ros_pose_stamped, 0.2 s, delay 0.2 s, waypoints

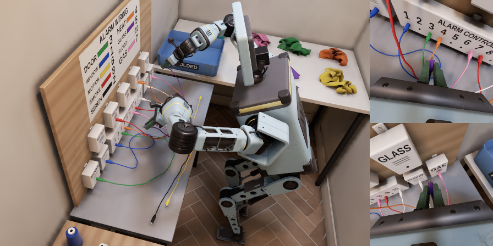R 611 -246 1006, 63 -13 -77, -20 -98 0, 11. L 580 147 912, 63 13 -76, 20 -98 0, 11. Base. Camera 248 1186 1975, 11 -72 -69, -97 -22 9
right_pose: {position: {x: 0.6109, y: -0.2463, z: 1.0062}, orientation: {x: 0.935, y: -0.096, z: 0.338, w: 0.036}}
right_gripper: {position: 0.0110}
left_pose: {position: {x: 0.5800, y: 0.1465, z: 0.9124}, orientation: {x: -0.934, y: -0.093, z: -0.343, w: 0.036}}
left_gripper: {position: 0.0115}
base: {forward: 0.0000, left: 0.0000, turn_left: 0.000}

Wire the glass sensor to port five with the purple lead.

right_pose: {position: {x: 0.6320, y: -0.2397, z: 1.0287}, orientation: {x: 0.940, y: -0.008, z: 0.340, w: 0.005}}
right_gripper: {position: 0.0009}
left_pose: {position: {x: 0.6312, y: 0.1405, z: 0.8965}, orientation: {x: -0.939, y: -0.005, z: -0.344, w: 0.005}}
left_gripper: {position: 0.0001}
base: {forward: 0.0008, left: -0.0001, turn_left: 0.000}
